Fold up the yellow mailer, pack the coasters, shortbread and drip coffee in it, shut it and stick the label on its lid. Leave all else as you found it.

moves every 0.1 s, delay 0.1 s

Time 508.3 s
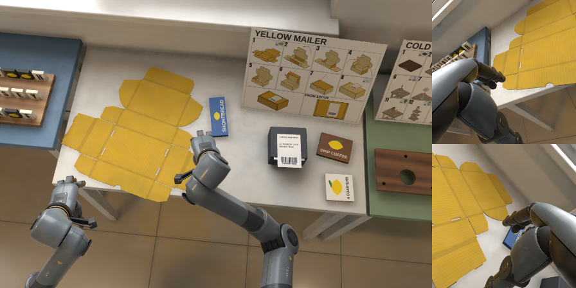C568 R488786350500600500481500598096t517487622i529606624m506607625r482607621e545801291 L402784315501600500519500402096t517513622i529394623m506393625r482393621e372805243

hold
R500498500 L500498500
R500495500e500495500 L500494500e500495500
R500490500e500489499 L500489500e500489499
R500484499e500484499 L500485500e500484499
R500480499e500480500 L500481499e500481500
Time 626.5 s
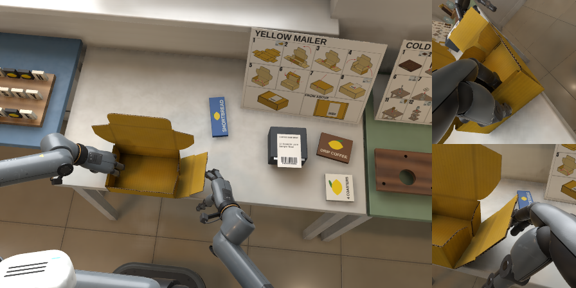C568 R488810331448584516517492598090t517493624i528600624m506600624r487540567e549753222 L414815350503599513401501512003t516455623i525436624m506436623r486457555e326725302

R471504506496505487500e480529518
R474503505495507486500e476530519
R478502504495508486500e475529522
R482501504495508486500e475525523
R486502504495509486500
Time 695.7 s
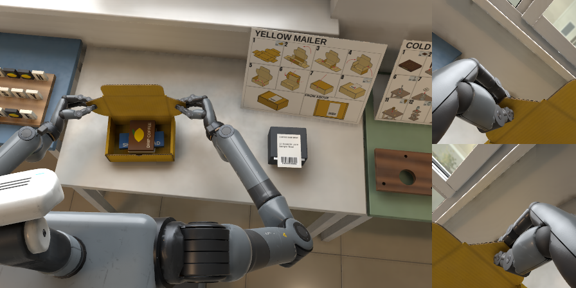C568 R471786395408522532533500594000t517536623i524550625m506552623r487551622e542744282 L402785395591523534535500406000t516463623i524449624m506448625r487447621e328741282

R495500491500517501500e495507487 L505500490500483500500e502503494
R494500491500517501500e490511486 L506500490500483500500
R493500491500518500500e485515484 L508500491500483500500
R492500490500518500500 L510500491500482499500t503484494r500505498
R489500489500518501500t503519493r500496498 L513500489500482499500
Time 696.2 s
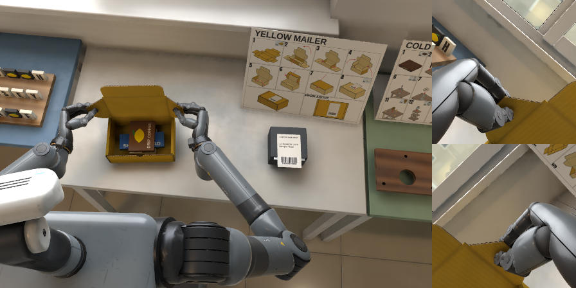C568 R470786391424522561562500578000t517536623i524550625m506552623r487551622e539748275 L403784391575523562564501423000t516463623i524449624m506448625r487447622e329743278

R484500489500518501500 L517500488500483500500
R479499490500514500500 L522500490500486500500
R474499493500509500500 L526500494500491499500
R477499496500504501500 L523500498500496499500i499511495r500501500
Rt502518494i499487495m500497499r500499499 L516500499
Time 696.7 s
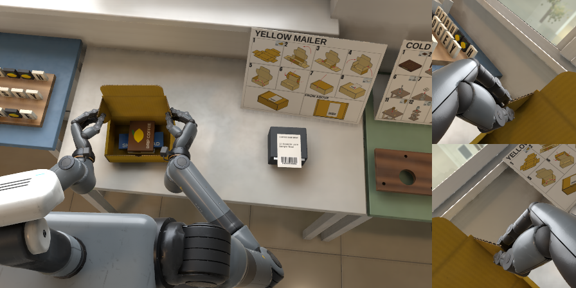C568 R464786387445523580582500557000t518537623i524553626m506552623r487550621e524757267 L410784386554523581583501444000t518463623i524447625m506448625r487451620e343754273

R488500500500498501500 L511500500500502499500
L510500501
Lt501483494r500501499
R492500501 Lt500489496i499509497m500505498r500501500
R498501502500495501500 L509500500t500497499i500502499m500501499r500501500
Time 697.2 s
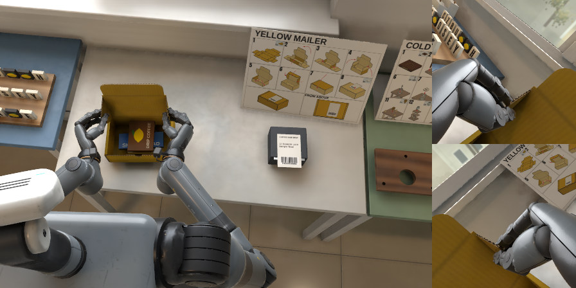C568 R462786386448523582584500554001t518538623i524555626m506555624r487551621e522759267 L411784386551523583585501448001t518463623i524445625m506446625r487450620e345756272

R505501503500493501500 Lt500501500i500499500m500499500r500499500
R509501506500490500500 L507500499t500501500i500499500m500499500r500498500
R510501508500486500500 L505500499t500501500i500499500m500499500r500497500
R511501510500483500500 L502500496500503500500t500501499i500499499m500499499r500496500
R511501511500482500500 L499500492500504500500t500506500i501494499m500492499r499491500
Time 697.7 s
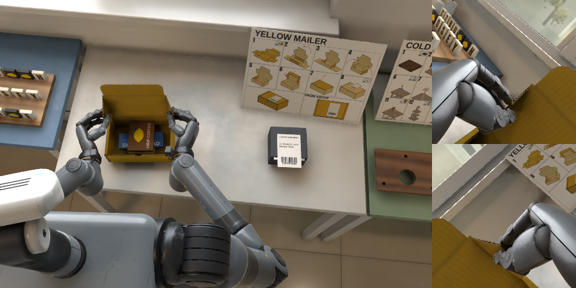C568 R466786388437522575577500564000t518537623i524552625m506552623r487550621e530755269 L413784385553522582584500446008t518466624i525441626m506442626r487449620e345756272

R508501510500482500500 L496500487500506500500t499513499i501487498m500485499r499487500
R506501509500483500500 L492500486499508500500t499515500i502483498m500485499r498483501
R505501509500483500500 L486499493496511502500t499509500i501486498m500491500
R504501510500483500500t501518493i499490496m500498499 L482498503494514505500t499503501i501494500m500497500r499491500
R504501510500483499500 L479498509493516506500i500502501
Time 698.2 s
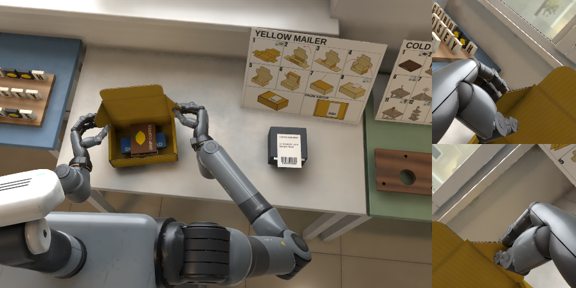C568 R470786392416521550552500586000t518537623i524551625m506552623r487551621e541746277 L409784379562525574577500436038t517480623i526424623m506427624r485431621e336749269

R504501509500483499500 L478498512493516506500t500499500
R504501509500483500500 L480497513493516506500i500504501
R504501507499485500500 L481497513494516505500
R503501504500492500500 L483498514496517503500e483462526
R502501502 L485499515499518501500e489469524
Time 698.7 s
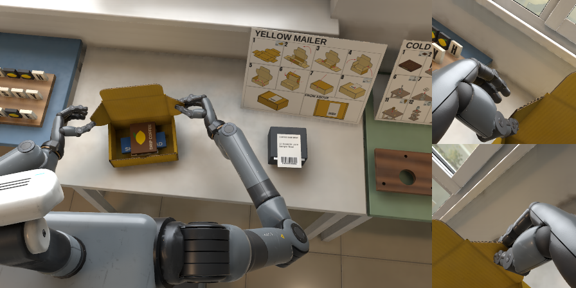C568 R471786395405522521522500598000t517538623i524551625m506552624r487551621e540746283 L399783384577540549554498416036t517480624i526427625m506427625r485426621e318728282

L488500515500518500500e495479520
R500501500500500499500 L490500515500518499500e500491515
L491500516500518499500
L493502513499516500500
L495501507
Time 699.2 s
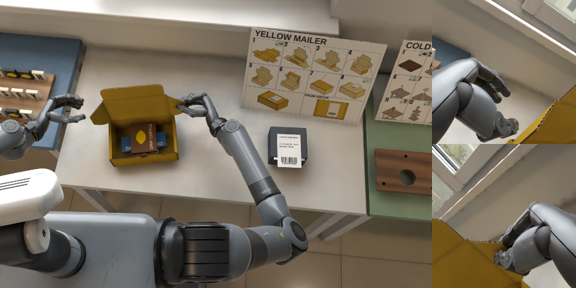C568 R471786396404522519519500598000t517538623i524551625m506552624r487551621e539746284 L393783391589541519522498403036t517480623i526427625m506427625r485426621e316720291

Rt503518493 L498500502500502500500
hold
L501500500
hold
Li500502500m500501500r500501500
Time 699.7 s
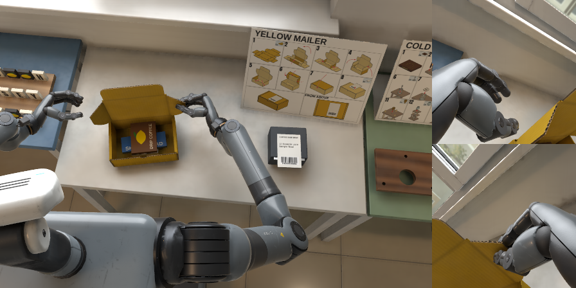C568 R471786396404522519519500598000t518538623i524551625m506552624r487551621e539746284 L392784392590541512515497401036t517480623i526427625m506427625r485426621e317722291

L506500494500501500500t500498500r500502500
L513500485501503500500t499500500i500501500r500501500
L516501490501503500500t500497500i500502500m500501500r500502500
L517501504t501491498i500506499m500503499r500501500
L518501511500502500500t500499500i500501500m500501500
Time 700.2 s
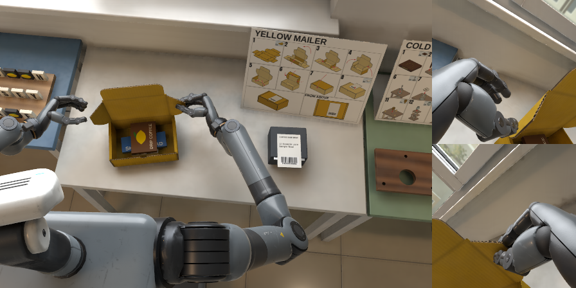C568 R471786396404522519519500598000t518538623i524552625m506552624r487551621e539746284 L396784388591541510512498401034t517479623i526429625m506428625r485428621e317722290

L519501510500504500500i500499500
L519500503500507500500
L519499496500510500500i500498500
L520500495500508500500
L521500498500504500500
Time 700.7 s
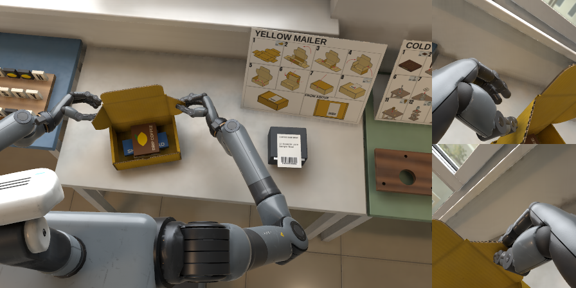C568 R471786396404522519520500598000t518538623i524551625m506552624r487551621e539746284 L407784390591541500501498400031t517477623i526430625m506429625r485429621e321724298

Rt502519493i499491497 L521500501500498500500
L519500502500493500500
L514500501500494500500t502499500
R496501499i499488496 L508500501t503496500
hold
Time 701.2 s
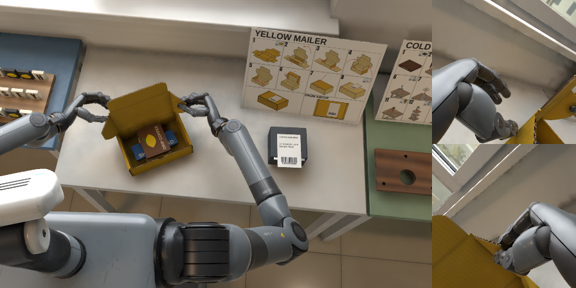C568 R473786396405522520521500598000t518538623i524554626m506553624r487551621e539746284 L416784390591541502503498400037t514483624i526429625m506429625r485429621e322721305

Lt504492500
Lt505493500i500498500m500497500r500497500
R495501497500505501500 L500500499t505494500i500496500m500496500r500496500
R495501496499512501500 L493500497500499500500t506494500
R496500495499517500500 L490500492500497500500
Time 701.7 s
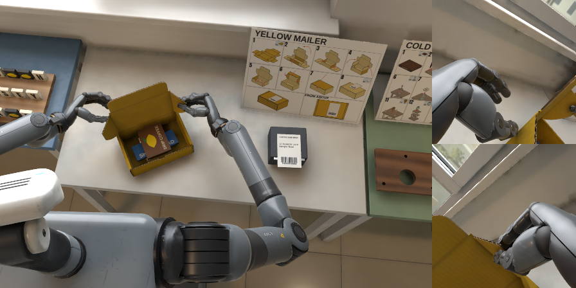C568 R473786396405522524524500597000t518538623i524554626m506553624r487551621e539746282 L416784390591541502503498400039t515482624i526427625m506427625r485427621e322721305

R498500495500518500500 L490501485501493500500t502498499
R499500496500513500500 L494501480501490499500t498502500
L495501478500489499500t497504500
L496500480500489500500
L498500481500489500500
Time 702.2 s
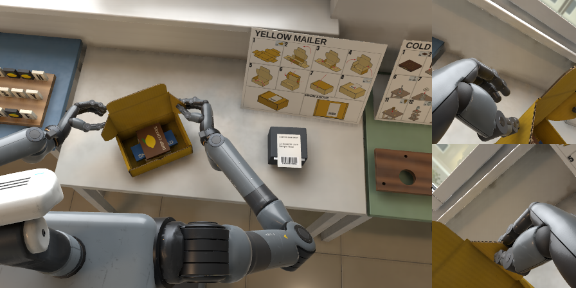C568 R472786395414522546547500588000t518538623i524552626m506553624r487552621e543744280 L411784381590541516518499402038t518480624i526425625m506425625r485425621e317717297

L499500487500492500500
L499501494t500502500
hold
hold
R497500498500507500500e497504496
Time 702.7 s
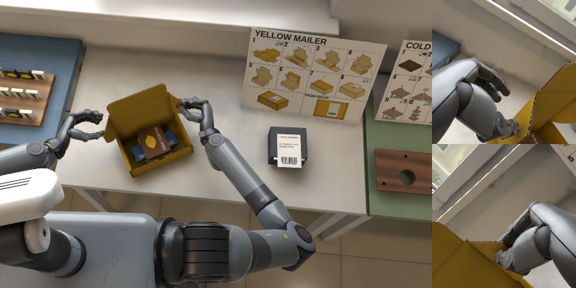C568 R472786395414522545547500589000t517538623i524552626m506553624r487553621e543744280 L410784377588541525528499404040t517481624i526425625m506425625r485425621e316717295

R495500495500513500500
R493500492500515500500
R493500493500516500500
R493500494500516501500 L503500499501499500500
R493500494500515501500 L505500497
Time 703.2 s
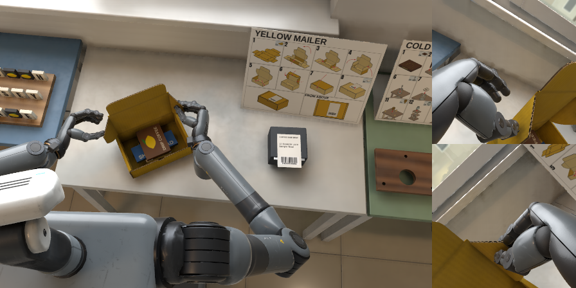C568 R470786393426522563564499576000t517539623i524552626m506553624r487553622e539748276 L410784377588541524527499404040t517482624i526425625m506425625r485425621e316717295

R492499494499515500500 L506500497
R491499494499516500500 L507500497500499500500
R490500495500516501500t504518493i499490497m500496498r500494498 L508499498
R490500495501514501500 L509499498
R493500497500509500500 L511500499
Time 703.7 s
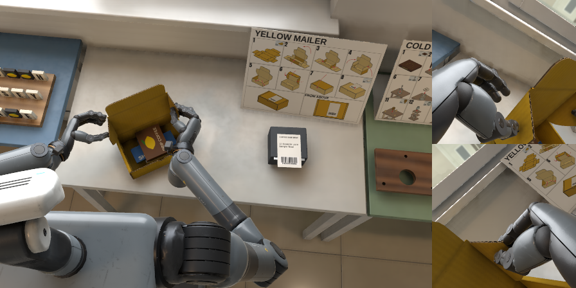C568 R467786391447522581584500555000t517539623i524553626m506553624r487553622e526756271 L414784376588540526529500404040t516482624i526425625m506425625r485425621e317718296

L513500501
L514500503
L516500506
L515501508500496501500t501499500
L513501509500493501500
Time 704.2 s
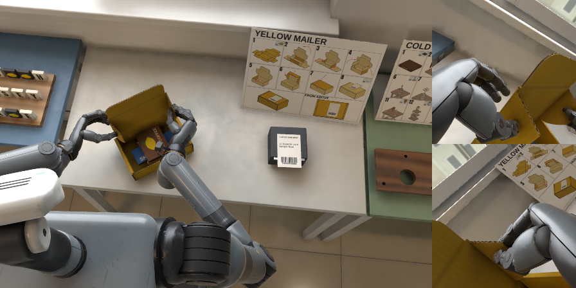C568 R466787390453523585588500548000t518538623i524553625m506553624r487552622e522759271 L420784377588540526529500404041t516482624i526425625m506425625r485425621e320721300

L508500506500495500500
hold
L501500501500499500500
L500500501t502499500
hold
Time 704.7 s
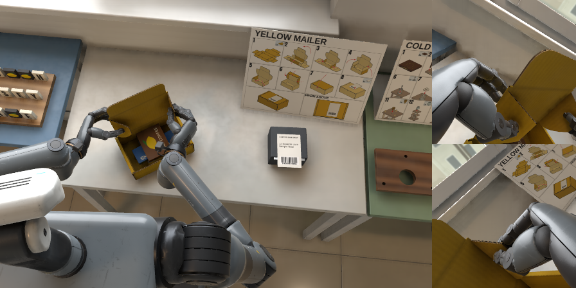C568 R466787390453522586588500548000t518538623i524553626m506553624r487552622e522759271 L424784379586541532535500406041t516482623i526425625m506425625r485425621e323724303

Lt501500500i500503500m500503500r500502500
L502500500500498500500i500505500m500505500r500505500
L503500500500496500500m500505500
L504500500500496500500i500505500m500505500r500505500
L504500500500495500500i500505500m500505500r500505500
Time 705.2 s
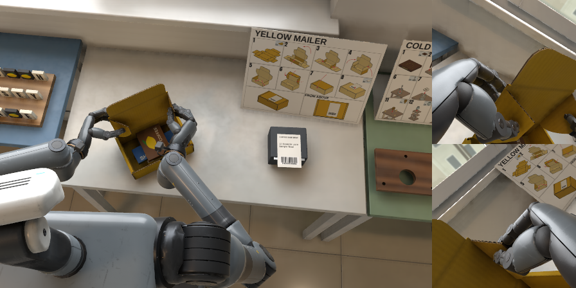C568 R466786390453522586588500548000t518538623i524553626m506553624r487552622e521759271 L424784379585541534538500407037t517483623i526429625m506429625r485429621e323725303

L505500499500495500500i500505500m500505500
L505500499500496500500i500505500m500505500r500505500
L504500500500496500500i500505500m500505500r500505500
L504500500500496500500i500505500m500505500
L502500500500497500500i500505500m500505500r500505500
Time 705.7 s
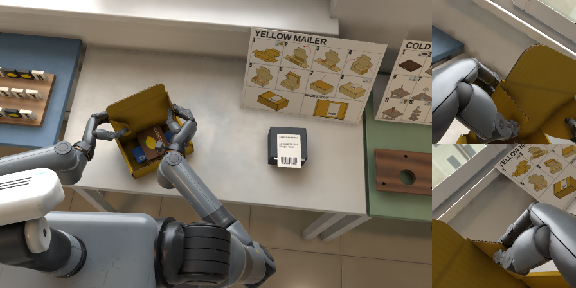C568 R466787390453522586588500548000t518538623i524553625m506553624r487552622e521759271 L427784380581541541546500411029t517483623i525437625m506437625r486436621e326729304

Lt501492499i500503499m500502499r501506500
Lt502476495i499510496m500505497
Lt504462488i499516493m500508496r500504498
Rt503519492i499491497r500494497 Lt504464487i499518492m500509496r500506498
Lt502475490i498519492m500510497
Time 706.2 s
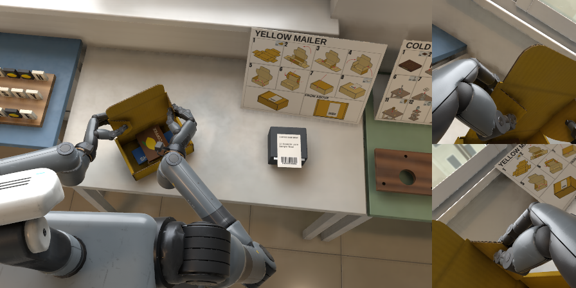C568 R466787390453522585588500548000t518538623i524552625m506553624r487552622e522759271 L427784380581541543547499412006t518466621i524445622m506443622r486443621e326729304

Lt502479492r500502499
Lt501485495i499516494m500508498r500502500
Lt502481493i499516493
Lt503477490i499518492m500508496r500501500
R499499500 Lt503473487i498519490m500509495r500503499
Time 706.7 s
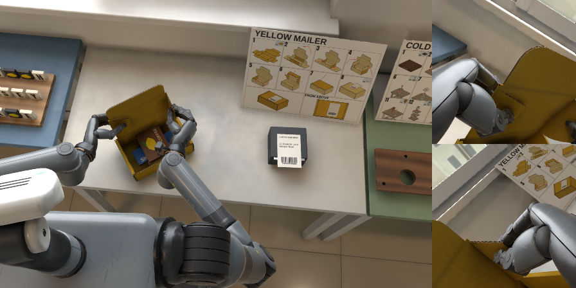C568 R466787390453522585588500548000t518538623i524552626m506553624r487552622e522759271 L427784380581541543547499412002t517465621i524447623m506446623r487445620e326729304

R495499499500501501500
R490500497500503501500 Lt504470486i498523489m500513494
R487500496500506501500
R488500496500508500500 L501500501500501500500
R497500497500502500500 L501501509500508500500
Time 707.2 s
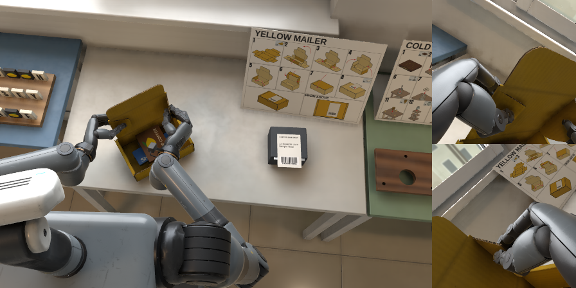C568 R462787389461522589591499540000t518539623i524554626m506553624r487551621e515761270 L427784380581541543547499412002t517466622i524448624m506448623r487447620e326729304

R508500497500495501500 L501501518500514500500
R513500497500491501500 L502501522500517500500
R513500497499490501500 L503501522500518500500
R512500496499491501500 L503500521500518500500
R511500496500491501500 L503500521500518500500e507492518
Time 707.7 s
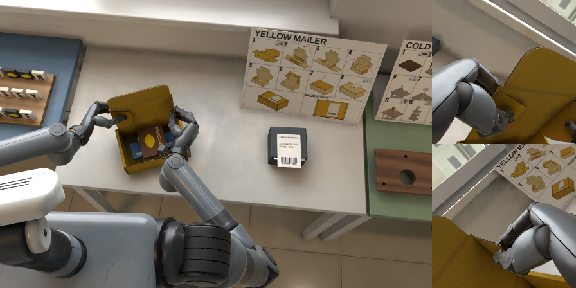C568 R468787388451522584587500550000t518538623i524554626m506553624r487551621e523758268 L427784388589540520522500402002t517466622i524448624m506448623r487447619e325723309

R510500496500490500500 L504500521500518500500e510497516
R509500496500491500500 L504500519500516500500t502475490i499517492m500510495
R505500498500494501500 L503500511500509500500t501478492i499516493
L501501503500503501500
Lt502473489i499517491m500510494
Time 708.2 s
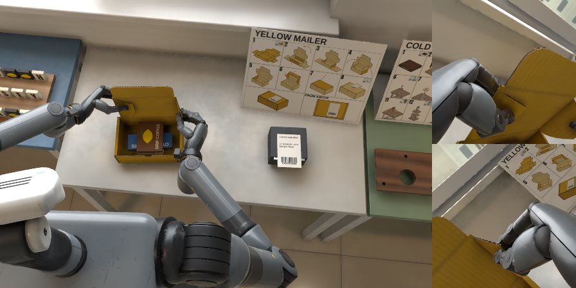C568 R472787386441522578580500561000t518538623i524554626m506553624r487551621e533752267 L429784396591540496496500400002t517467622i524449624m506448624r487447619e330724314

Lt503469486i498519490m500511493r500501500
Rt502514494i499492497r500497499 Lt503468485r500502500
R499500500t500505498i500497499m500499499r500499500
Rt500499500i500501500m500501500r500501500 Lm500512493r500502499
R500500499i500502500m500502500r500502500
Rt500499499i501506501m500503500r500503500 L500501500
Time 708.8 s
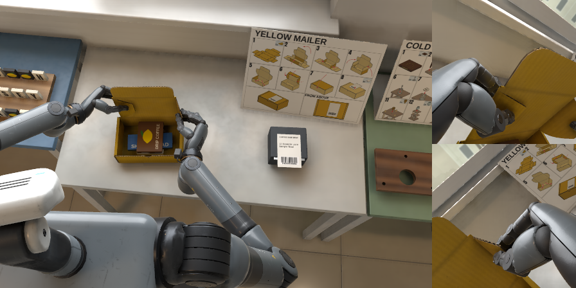C568 R472787386441522578579500561001t518536623i524553626m506553623r487551621e533752267 L429784396591541496496500400002t517467622i524449624m506449623r487448620e330723315

R501500500500499500500t500499499i500505500m500503500r500503500
R502500500t500495500i501510501m500506501r499507500
Rt499488501i502518499m500511501r499510500
R501500500t499484501i502520496m500515501r499514500
R502500500t499486500i502516496m500514500r498517500
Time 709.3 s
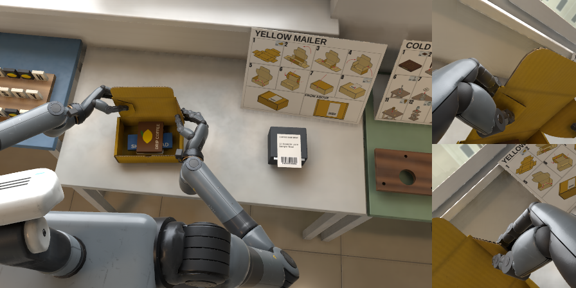C568 R473786386440522577579500562014t518531623i525561627m506560624r486558621e534752267 L429784396591541496496500400002t517467622i524449624m506449623r487448619e330723315

R503500498500499500500t500493500i501509499
R507500492500496500500t500498500i500503501m500505500
R511500487500494500500i500499501
R513500486499492499500 Lt503469486m500513492
R514500488499489498500
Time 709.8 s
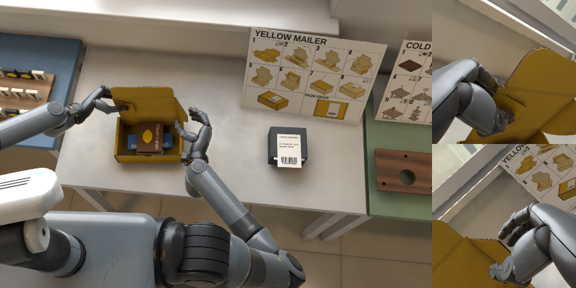C568 R476786382436522574576500566041t517518624i526576625m506575624r485575621e538748264 L429784396591541496496500400002t517467622i524449624m506449623r487448619e330723315

R512499498498486497500
R510500507497484496500
R510499512496483495500 Lt502471488i499517492
R509499512496483494500 Lt502470487i499517491
R509499512496483494500 Lt503469486i498518490m500513491r500502499
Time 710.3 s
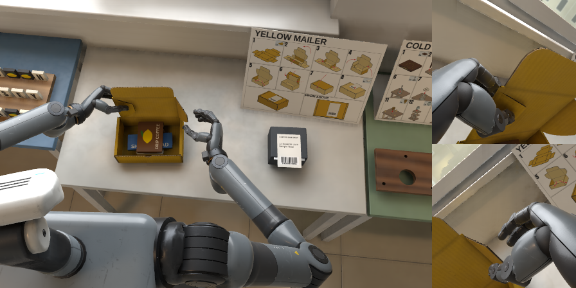C568 R481786381421529553556499583040t517518624i526575625m506575624r485575621e550736269 L429784396591541496496500400002t517467622i524449624m506449623r487448619e330723315

R509499512496483494500
R507498512497483495500
R503499512498483497500
R499500512499482498500
R496500512500482499500
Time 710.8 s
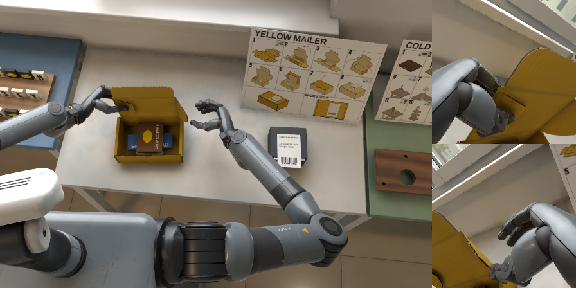C568 R485786387411539524526501597040t517518624i526575625m506575624r485575621e555726282 L429784396591541496496500400002t517467622i524449624m506449623r487448619e330723315

R494500512500483500500
R492500513500485500500e489508524
R488500514500488499500e489505526
R485500513500491499500e489504522
R490500508 Li498518492m500514491
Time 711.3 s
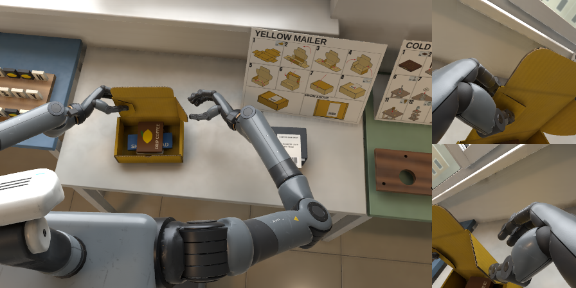C568 R480786393408540496496501600040t517518624i526575625m506575624r485575621e549732293 L429784396591541496496500400002t517467622i524449624m506449623r487448619e330723315

R497500502500499500500
hold
R500500500
hold
hold
hold
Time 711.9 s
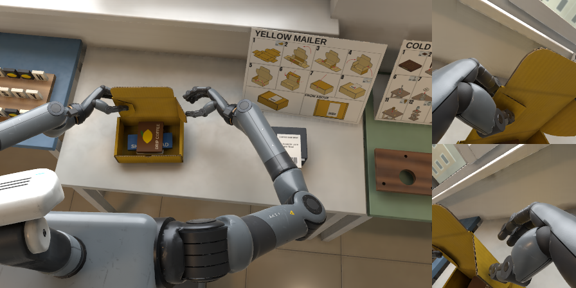C568 R478786395409540493492501600040t517519624i526575625m506575624r485575621e547733296 L429784396591541496496500400002t517467622i524449624m506449623r487448619e330724315

R500500501
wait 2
Lt502469487i498518491m500515490
hold
R499500499500499500500
R495499498500498500500
R492499498500497500500
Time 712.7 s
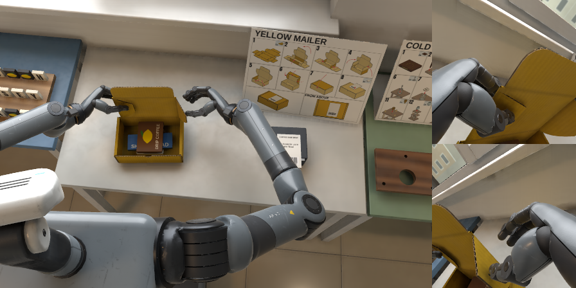C568 R478786395409540492491501600040t517519624i526575625m506575624r485575621e547733296 L428784396591541496496500400002t516467622i524449624m506449623r487448619e330724315

R491499496
R490500495500499500500
R488500495
R486500497t500499500 L500501500
R484500499
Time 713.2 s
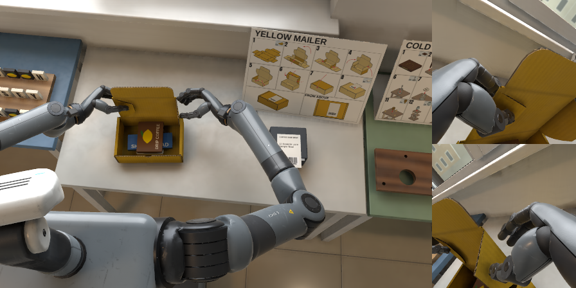C568 R473786393409540489489501599039t517519624i526575625m506575624r485575621e547733297 L428784396591541496496500400002t516467623i524449624m506449623r487448619e330724315

R483500502
R483500504
R487500505
hold
hold
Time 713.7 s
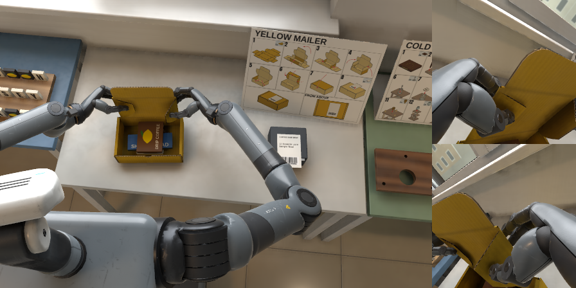C568 R465786394409540489488501599040t516518624i526575625m506575624r485575621e545733300 L428784396591541496496500400002t516467623i524449624m506449623r487448619e330724315

R499500500
Lt502470487i499517491m500516489r500503499
Ri500495500m500495500r500495500
R497500500500502500500
R496500500500504500500i500495500m500495500r500495500
R495500500500504500500i500495500m500495500r500495500
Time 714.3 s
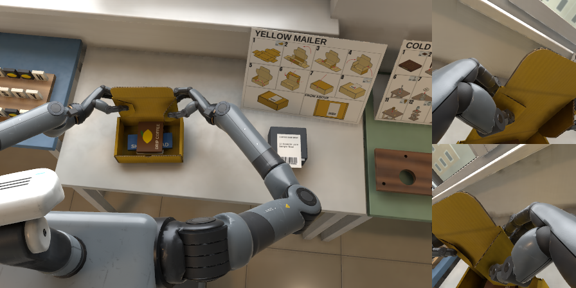C568 R464786394409540491490501600037t516518624i526571625m506571624r485571621e545733300 L429784396591541496496500400002t516467623i524449624m506449623r487449619e330724315

R496501500500503500500i500495500m500495500r500495500
R496500500500503500500i500495500m500495500r500495500
R496500500500504500500i500495500m500495500r500495500
R495501501501504500500i500495500m500495500r500495500
R496501500i500495500m500495500r500495500
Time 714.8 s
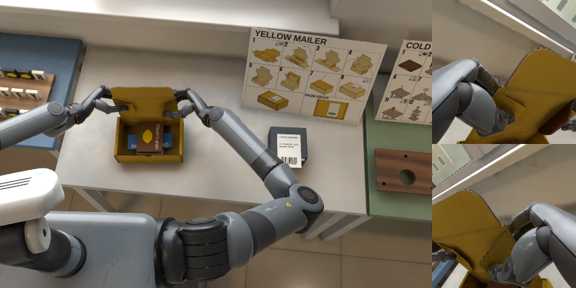C568 R462786394409540497497500600030t516517624i525564625m506564625r486564621e546732300 L429784396591541496496500400002t516467623i524449624m506449623r487449619e330724315

R498501500500501500500i500495500m500495500r500495500
Ri499495500m500495500r500495500
Rt501510499i500496499m500498499r501494500
Rt502525494i499489495m500496497r500497499
Rt504539487i499483491m500492495r500495498
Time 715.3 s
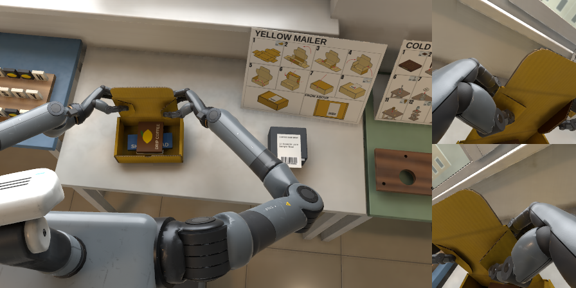C568 R461786394409540499498500600022t517520624i524558625m506559625r486558621e546731300 L429784395591541496496500400002t516467623i524449624m506449623r487449619e330723315

Rt504536486i498481490m500491495r501493497 Li499516492m500516488r500503498
Rt503525490i498479490m500490496r500496499
Ri498478490m500490496
Rt503525490i498477490m500489497r500496499
Rt503527488i498476489m500488496
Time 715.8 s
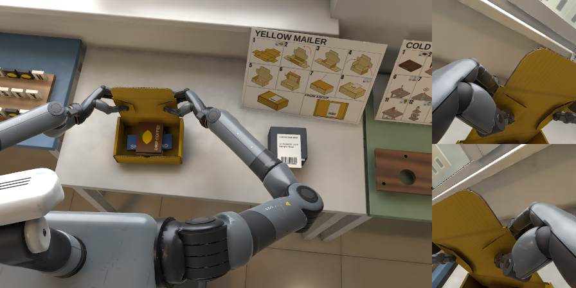C568 R461786394408540499499500600002t517535621i524553623m506554623r487554620e546731300 L429784395591541496495500400002t516467623i524449624m506449623r487448619e330724315

R500500499t502515495i499488495m500494498r500498499
R500500498t500501499i500501499m500501499r500501500
R500501496500501500500t500500499i500502499m500502498r500502500
R500500496t500499499i500502499m500503499r500503500
R501500496t500498500i500501499m500502499r500503500 L499501501500499500500
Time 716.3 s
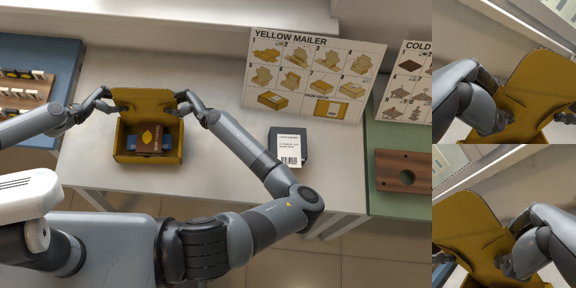C568 R461786393408540500500500600006t517533621i524556624m506556623r487555620e546731300 L429784395591541496495500400002t516467623i524449624m506449623r487448619e330724315

R501500497t500498500i500501500m500502500r500503500
R501500497499501500500t500491501i501511500m500512500r499509500
R501500497t500486502i501515500m500514500r499516500
R501500497t500485502i502516499m500515500r499515500
R501500497t501488501i501507500m500506501r499508500
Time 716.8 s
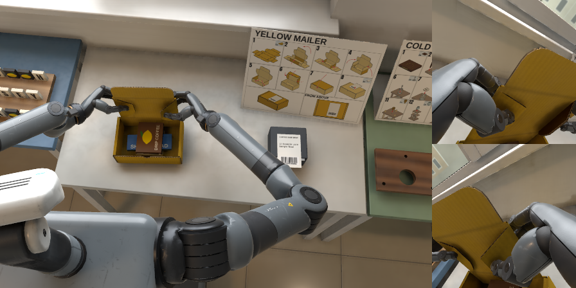C568 R461786392408540500501501600031t516522623i526569624m506570623r485569621e548730299 L429784396591540496496500400002t516467623i524449624m506449623r487448619e330724315

R501500498500501500500t501493501i500500501m500501501r500501500
R502500498m500498501
R504500498t500500501
R507500497t500502500
R510500497t500506500i500497500m500499500r500498500
